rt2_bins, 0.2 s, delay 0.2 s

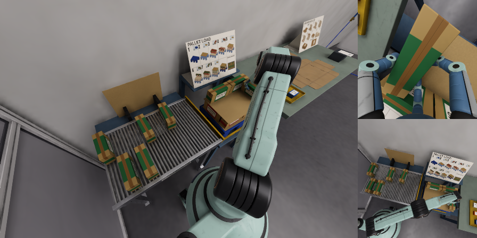R 342 -639 144, -1 -28 -96, -1 96 -28, 59, tips 0 -49 147, 27 18 145, -27 17 145. Base. Head -31 55. Camera 32 172 748, 49 -30 -82, -52 -85 0

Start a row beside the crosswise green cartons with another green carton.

0 128 127 128 128 128 128 176 128 128 128 129 128 129 128 128 128 128 128 128 128 128
